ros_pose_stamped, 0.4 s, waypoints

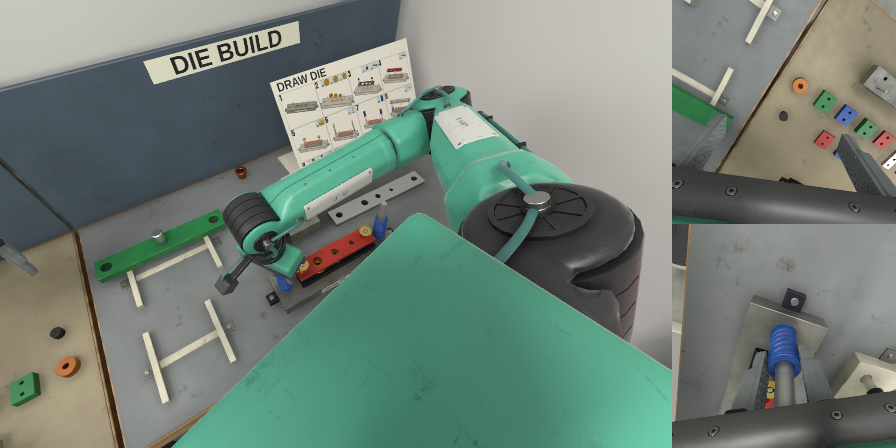R 408 -218 85, 3 -14 -99, 96 28 -1, 30. L 600 141 253, 0 0 -100, -15 99 0, 110. Base. Head -47 53. Camera 107 -55 685, 41 -44 -80, -73 -69 0
right_pose: {position: {x: 0.4080, y: -0.2179, z: 0.0850}, orientation: {x: 0.597, y: 0.799, z: -0.046, w: 0.053}}
right_gripper: {position: 0.0299}
left_pose: {position: {x: 0.6000, y: 0.1411, z: 0.2532}, orientation: {x: 0.077, y: -0.997, z: -0.001, w: 0.000}}
left_gripper: {position: 0.1100}
base: {forward: 0.0000, left: 0.0000, turn_left: 0.000}
head: {pan: -0.816, tilt: 0.921}

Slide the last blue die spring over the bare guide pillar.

right_pose: {position: {x: 0.4079, y: -0.2177, z: 0.0849}, orientation: {x: 0.597, y: 0.799, z: -0.046, w: 0.054}}
right_gripper: {position: 0.0399}
left_pose: {position: {x: 0.6000, y: 0.1411, z: 0.2532}, orientation: {x: 0.077, y: -0.997, z: -0.002, w: 0.000}}
base: {forward: -0.0001, left: 0.0000, turn_left: 0.000}
head: {pan: -0.813, tilt: 0.920}
